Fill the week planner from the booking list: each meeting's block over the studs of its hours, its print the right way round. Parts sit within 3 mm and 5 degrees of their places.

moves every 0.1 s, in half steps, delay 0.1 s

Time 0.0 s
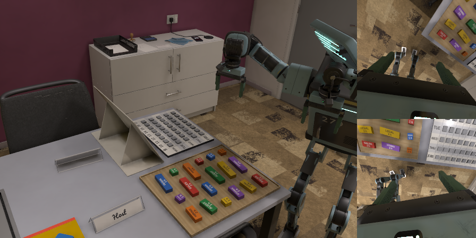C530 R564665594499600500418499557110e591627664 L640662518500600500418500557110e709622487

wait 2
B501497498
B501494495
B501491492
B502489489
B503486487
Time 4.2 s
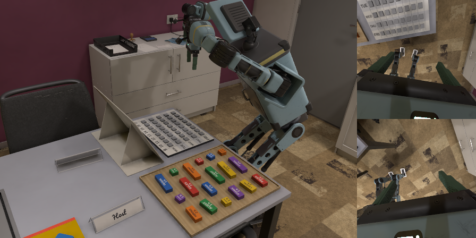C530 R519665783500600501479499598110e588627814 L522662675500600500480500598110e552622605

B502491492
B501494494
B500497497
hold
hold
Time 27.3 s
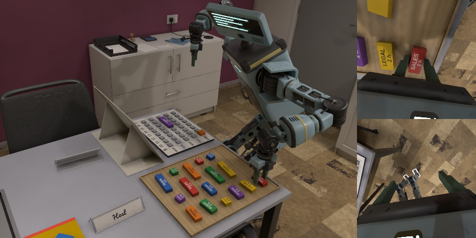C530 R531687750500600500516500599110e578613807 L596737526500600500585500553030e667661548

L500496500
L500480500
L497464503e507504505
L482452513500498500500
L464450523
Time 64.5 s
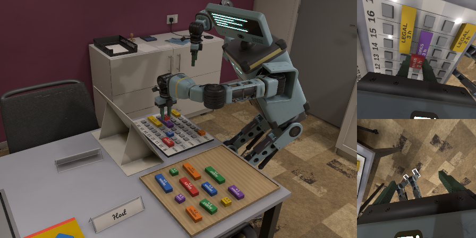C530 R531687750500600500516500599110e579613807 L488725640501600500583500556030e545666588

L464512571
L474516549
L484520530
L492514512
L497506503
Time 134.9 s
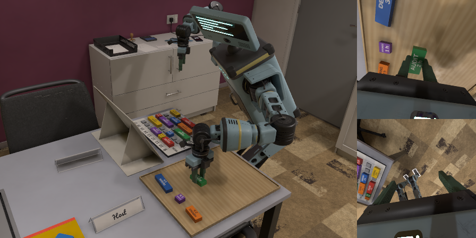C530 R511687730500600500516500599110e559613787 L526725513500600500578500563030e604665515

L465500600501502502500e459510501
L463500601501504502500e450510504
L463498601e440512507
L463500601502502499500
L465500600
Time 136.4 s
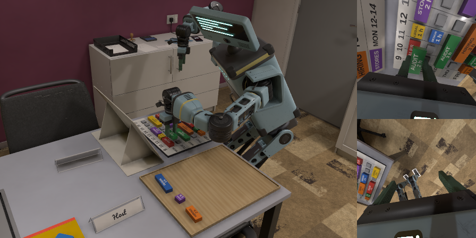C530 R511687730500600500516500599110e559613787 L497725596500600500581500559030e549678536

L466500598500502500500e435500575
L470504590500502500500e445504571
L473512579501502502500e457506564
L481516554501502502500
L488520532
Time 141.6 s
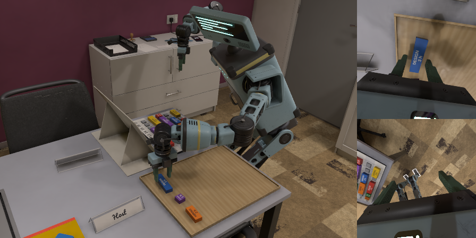C530 R511687730500600500516500599110e559613787 L491729517500600500588500548048e567674523

hold
hold
L498500501
hold
hold
hold
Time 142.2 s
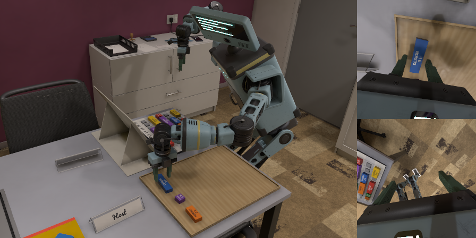C530 R511687730500600500516500599110e559613787 L490730517500600500588500548048e567674524

L503516500500498500500
L506530500
L504534499
L502528499
L500516500
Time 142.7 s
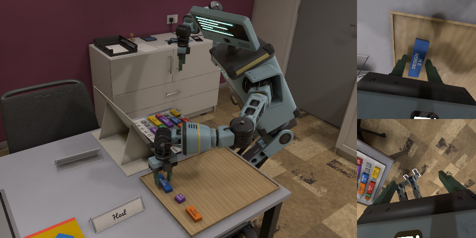C530 R511687730500600500516500599110e559613787 L491736517500600500587500549048e568676524

hold
L500500500
L500500500500500500472
hold
hold
hold
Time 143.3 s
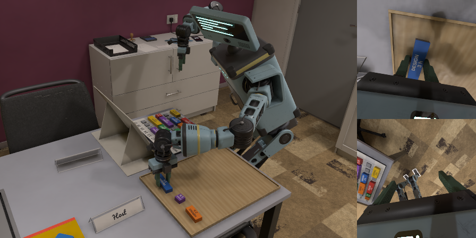C530 R511687730500600500516500599110e559613787 L491737517500600500587500549031e568676524

L500498500
L500480500
L503460503
L516450518500498500500
L532454536
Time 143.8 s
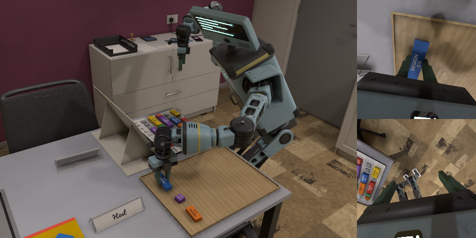C530 R511687730500600500516500599110e559613787 L492731518500600500587500549030e570674523

L548468561500498500500
L560484581e550486481
L562494592502498499500
L556498597
L544500602502498499500
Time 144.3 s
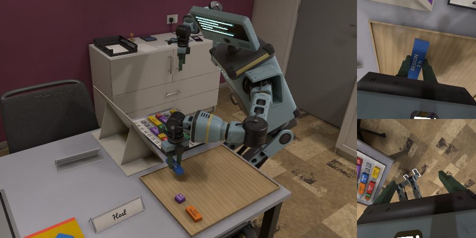C530 R511687730500600500516500599110e559613787 L506725537499600499586501551030e582671518

L534502606502498499500
L521500609502498499500
L508500613502498499500e451510516
L491502611502498499500e430510526
L477500610
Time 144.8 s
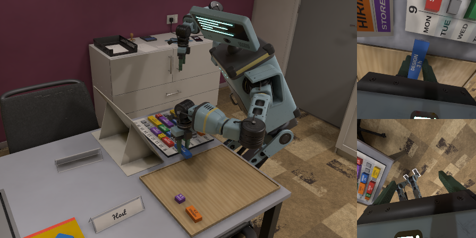C530 R511687730500600500516500599110e559613787 L513725564500600499585500552030e576673520

L464500605500498500500
L453500602
L445500595501498502500
L437500592
L433500588500498500500e420502575
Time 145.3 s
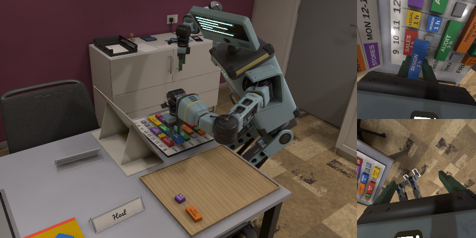C530 R511687730500600500516500599110e559613787 L502725593500600500584500554030e552678534

L429500586500498500500e425496581
L425500584501498502500e433498585
L425502581e440496587
L426502580500498503500
L424500580
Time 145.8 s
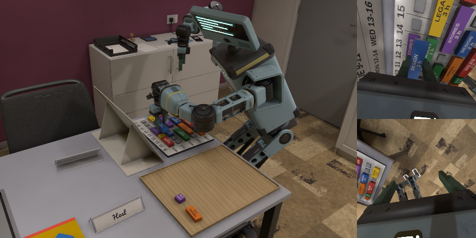C530 R511687730500600500516500599110e559613787 L480725618501600500583499555030e528678563

L430504572500498500500
L441510560
L459518541500498503500
L474522525
L487516509
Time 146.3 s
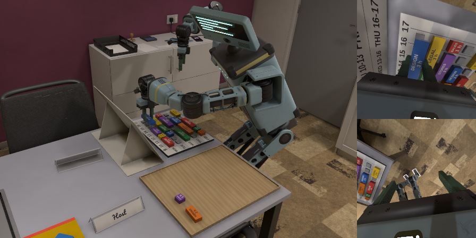C530 R511687730500600500516500599110e559613787 L465728635500600500582500557030e521677584

hold
hold
hold
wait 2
L502500499
L503500497
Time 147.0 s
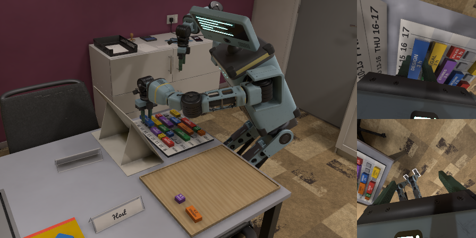C530 R511687730500600500516500599110e559613787 L464729636500600500582500557030e521678584

hold
hold
hold
L498510501
L498520504
L500522503
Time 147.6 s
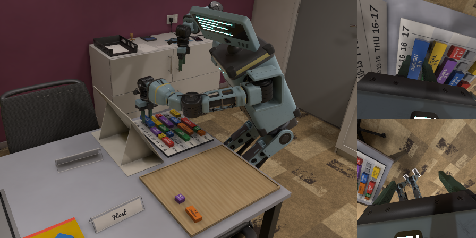C530 R511687730500600500516500599110e559613787 L464731636500600500582500557030e522679584

L500518500
L500516500
L500514500
L500510500
hold
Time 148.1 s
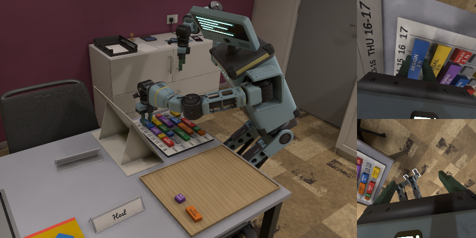C530 R511687730500600500516500599110e559613787 L464735636500600500582500557030e522681585

hold
L500500500
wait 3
L500500500500500500510
L500500500500500500507
hold
hold
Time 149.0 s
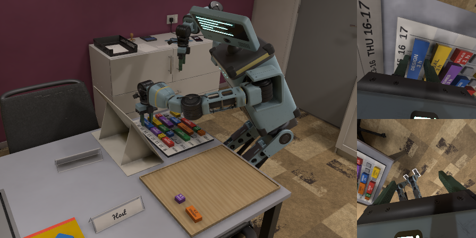C530 R511687730500600500516500599110e559613787 L464735636500600500582500557037e522681585

L500494500
L500476500
L508462493
L523458475
L541464453500500500511
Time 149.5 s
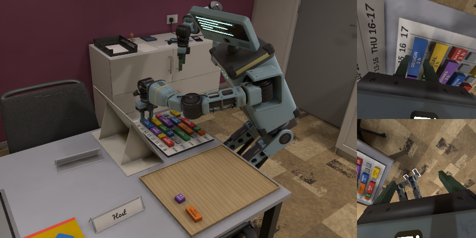C530 R511687730500600500516500599110e559613787 L465731635500600500582500557037e522679583

L558478433
L569492421
L571498414e548506400
L570502413e555502405
L566502411e562500409
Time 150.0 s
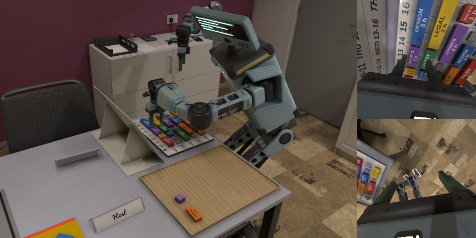C530 R511687730500600500516500599110e559613787 L482725614499600500582501557048e534680554

L563502408e567500415
L560500408e572494419
L556500406
L552500402
L548500400
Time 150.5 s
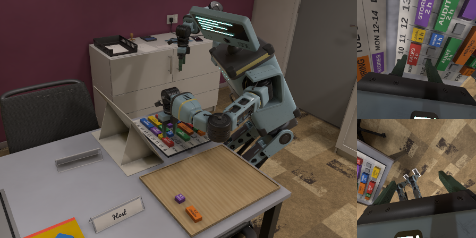C530 R511687730500600500516500599110e559613787 L499725589499600500582501557048e555678532

L544500398
L540502396
L536502395
L530500394
L523498392
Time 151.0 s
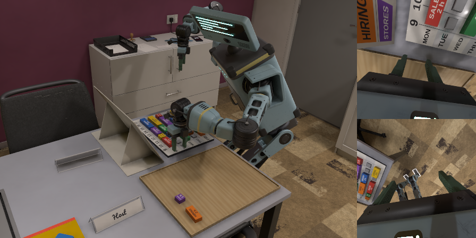C530 R511687730500600500516500599110e559613787 L509726563500600500582500557048e574675521

L518500389e561476482
L513500390
L506500391
L502500390
L496502392
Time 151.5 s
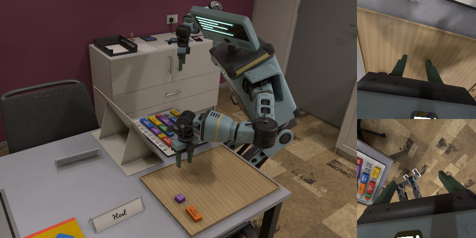C530 R511687730500600500516500599110e559613787 L514725533500600500582500557048e589670517

L491500389
L486502396
L483504401499500498500
L482510415e464502507
L484520439
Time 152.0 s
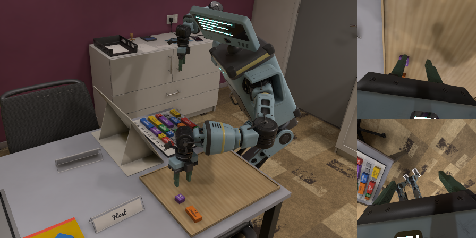C530 R511687730500600500516500599110e559613787 L511726503500600501582499557048e587671517

L488522462
L494514484
hold
hold
hold
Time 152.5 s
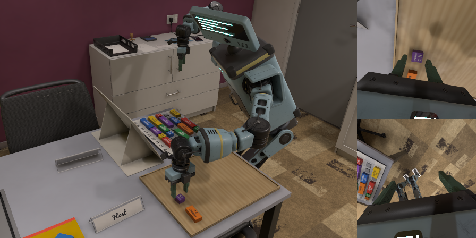C530 R511687730500600500516500599110e559613787 L508729494500600500582500557048e582672518

hold
L500516500500492500500
L501532502500486500500
L503536503
L501530502
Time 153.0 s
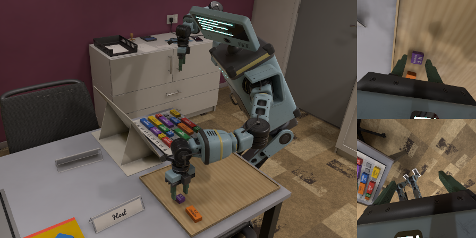C530 R511687730500600500516500599110e559613787 L509733494500600500579500561048e581673518

L500516500
L500504500
L500500500
L500500500500500500472
hold
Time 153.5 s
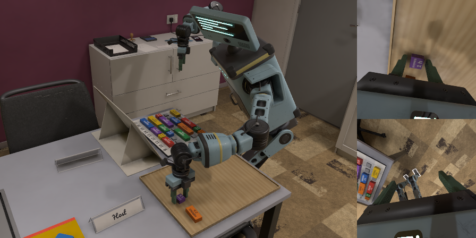C530 R511687730500600500516500599110e559613787 L509737494500600500579500562044e581674519

hold
hold
L500496500
L500480500
L500462503
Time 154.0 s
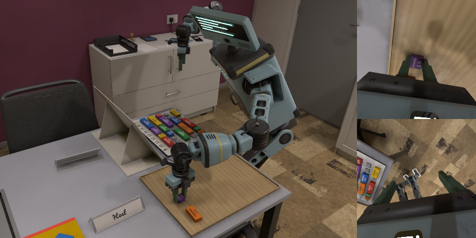C530 R511687730500600500516500599110e559613787 L509735494500600500579500562030e582674519

L504452520
L510452545
L513466573
L515484596
L513496606
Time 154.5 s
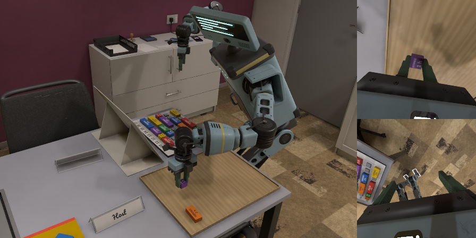C530 R511687730500600500516500599110e559613787 L511725507500600499579500562030e587671517

L512500609503502500500e516492497
L508500610
L504500608
L502502609502502499500
L500500609
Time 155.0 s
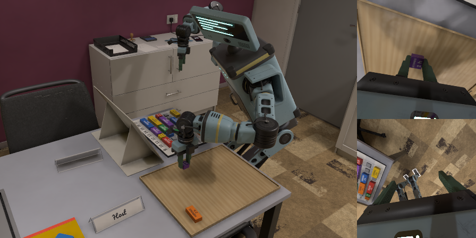C530 R511687730500600500516500599110e559613787 L514725539500600500580500561030e587671517

L497500609
L494500609
L490500607500502500500e438512520
L488500608e432512525
L485500608e427516532
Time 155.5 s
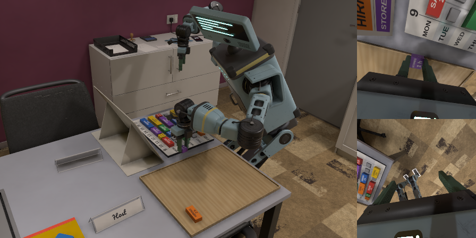C530 R511687730500600500516500599110e559613787 L512725566500600499580500560030e576674520

L484502607
L483500605
L481500606501502502500
L480500608
L477500608e423510567
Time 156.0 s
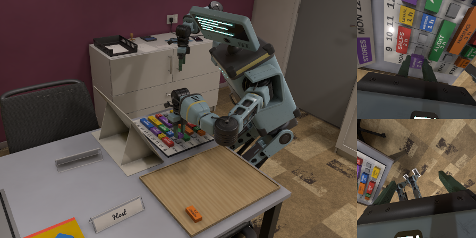C530 R511687730500600500516500599110e559613787 L507725599500600500581500559030e550681536

L476500606502502499500e425504576
L474500605
L474500605
L474500605
L472500604500502503500
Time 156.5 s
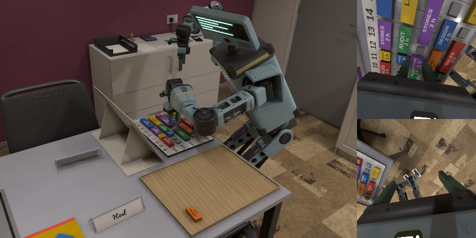C530 R511687730500600500516500599110e559613787 L501725625501600500581499558030e535682554

L470500603
L472500604e461492595
L472500602501502502500e468486594
L474504592
L478508578
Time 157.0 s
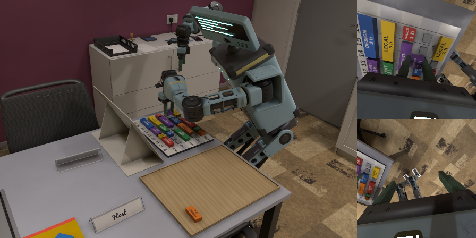C530 R511687730500600500516500599110e559613787 L493725654500600500582500557030e523681581

L484518554
L491522532
L495514515
L498504504
hold
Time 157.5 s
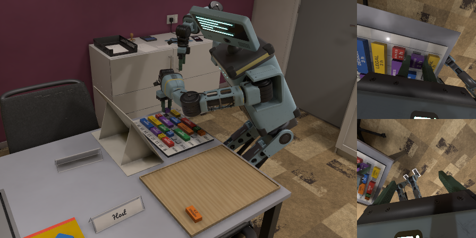C530 R511687730500600500516500599110e559613787 L490729665500600500582500557030e521682595

hold
L499512498
L497524500
L497526500
L500520500
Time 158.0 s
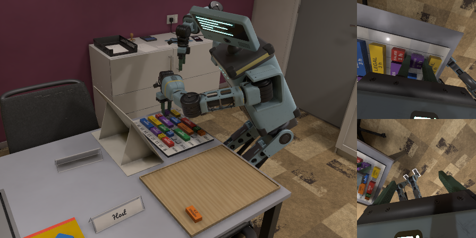C530 R511687730500600500516500599110e559613787 L489733665500600500582500557030e521683594

L500516500
L499514498
L499510498
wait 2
L500500500
hold
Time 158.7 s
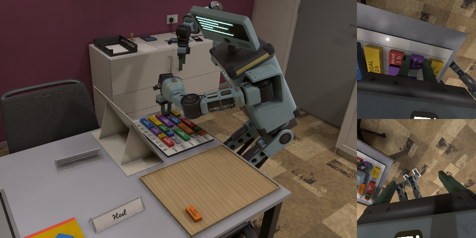C530 R511687730500600500516500599110e559613787 L489736665500600500582500557030e522685595

hold
hold
L500500500500500500510
L500500500500500500507
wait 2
L500494500
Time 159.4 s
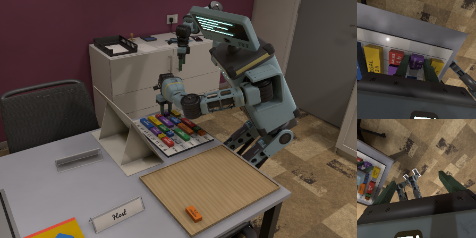C530 R511687730500600500516500599110e559613787 L489736665500600500582500557037e522685595

L499478498
L501462489
L506456468
L515462442500502500511
L521478415
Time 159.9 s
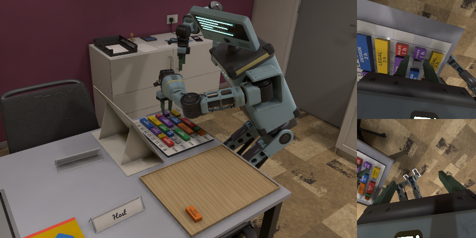C530 R511687730500600500516500599110e559613787 L491727658499600500582500557044e522682587

L523490398
L526498393e530500400
L526500393e537496402
L526500393500502497500e543498407
L526502393e552498407
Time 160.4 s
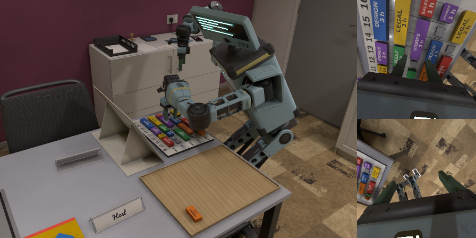C530 R511687730500600500516500599110e559613787 L497725632499600500583501556048e528682565

L525502391
L525500391
L523500392
L522500394499502498500
L522500391
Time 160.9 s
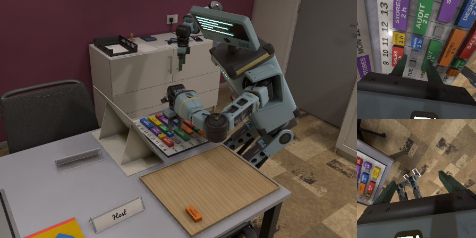C530 R511687730500600500516500599110e559613787 L504725599500600500583500555048e550681537

L522500391
L520500392e579478444
L520500392e580478452
L520500392e576476460
L519502391500502500500
